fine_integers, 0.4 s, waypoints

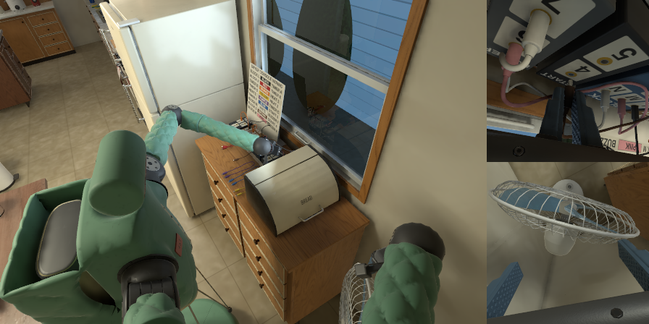R 621 -394 429, 0 0 -100, 0 100 0, 110. L 709 543 86, 53 48 -70, -67 75 1, 11. Base. Camera 279 -584 1142, 15 72 -68, 95 -29 -9
62143,-39434,42853,11,-31396,-12,11000,70907,54294,8607,-8419,22210,3705,1050,0,0,0

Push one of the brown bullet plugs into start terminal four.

62166,-39370,42863,10,-31406,-20,11000,70885,54260,7923,-8489,22126,3496,0,3,10,2
